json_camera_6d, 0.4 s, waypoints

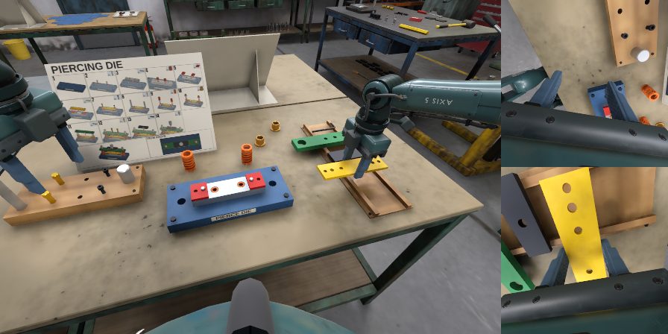R 274 -2 610, 0 73 68, 24 66 -71, 50. L -330 5 386, -1 73 68, 26 -65 71, 68. Base. Head 0 43. Camera 480, 0 -73 -68
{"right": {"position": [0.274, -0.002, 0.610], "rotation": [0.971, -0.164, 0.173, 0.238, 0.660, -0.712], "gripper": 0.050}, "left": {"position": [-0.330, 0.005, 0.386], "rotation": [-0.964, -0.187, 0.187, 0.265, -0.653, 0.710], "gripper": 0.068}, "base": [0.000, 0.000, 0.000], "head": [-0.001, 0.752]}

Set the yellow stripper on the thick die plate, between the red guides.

{"right": {"position": [0.130, -0.003, 0.572], "rotation": [0.971, -0.163, 0.175, 0.239, 0.659, -0.713], "gripper": 0.040}, "left": {"position": [-0.330, 0.005, 0.385], "rotation": [-0.964, -0.187, 0.188, 0.265, -0.653, 0.709], "gripper": 0.068}, "base": [0.000, 0.000, 0.000], "head": [0.000, 0.752]}
